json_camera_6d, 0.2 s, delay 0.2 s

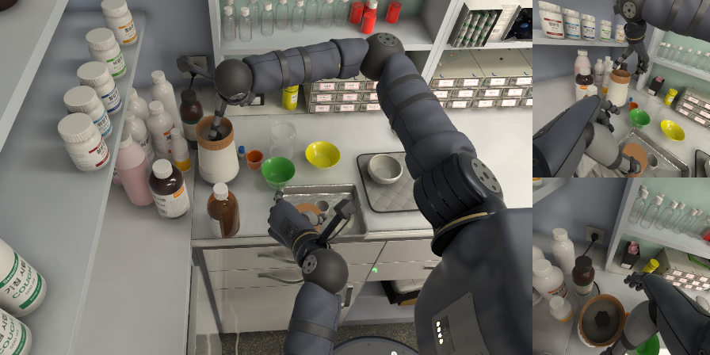R -105 -145 956, -29 60 75, 26 -70 67, 96, tips 15 -21 118, 21 115 119, 4 115 120, -13 116 116, -28 111 98. L 71 60 835, 32 -15 94, 86 47 -22, 60, tips 15 5 125, 15 -98 126, 6 -44 74, -10 -41 66, -21 -39 60. Camera 884, 1 -60 -80
{"right": {"position": [-0.105, -0.145, 0.956], "rotation": [-0.921, -0.386, -0.045, 0.260, -0.699, 0.666], "gripper": 0.096, "thumb": [0.015, -0.021, 0.118], "index": [0.021, 0.115, 0.119], "middle": [0.004, 0.115, 0.120], "ring": [-0.013, 0.116, 0.116], "little": [-0.028, 0.111, 0.098]}, "left": {"position": [0.071, 0.060, 0.835], "rotation": [0.404, -0.873, -0.274, 0.858, 0.465, -0.216], "gripper": 0.060, "thumb": [0.015, 0.005, 0.125], "index": [0.015, -0.098, 0.126], "middle": [0.006, -0.044, 0.074], "ring": [-0.010, -0.041, 0.066], "little": [-0.021, -0.039, 0.060]}}

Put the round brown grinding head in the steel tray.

{"right": {"position": [-0.119, -0.143, 0.954], "rotation": [-0.875, -0.417, 0.244, 0.477, -0.665, 0.574], "gripper": 0.096, "thumb": [0.015, -0.022, 0.118], "index": [0.021, 0.115, 0.119], "middle": [0.004, 0.115, 0.121], "ring": [-0.013, 0.116, 0.117], "little": [-0.028, 0.113, 0.096]}, "left": {"position": [0.071, 0.060, 0.835], "rotation": [0.404, -0.873, -0.275, 0.858, 0.465, -0.216], "gripper": 0.060, "thumb": [0.015, 0.004, 0.125], "index": [0.014, -0.098, 0.126], "middle": [0.006, -0.044, 0.074], "ring": [-0.010, -0.041, 0.065], "little": [-0.021, -0.039, 0.060]}}
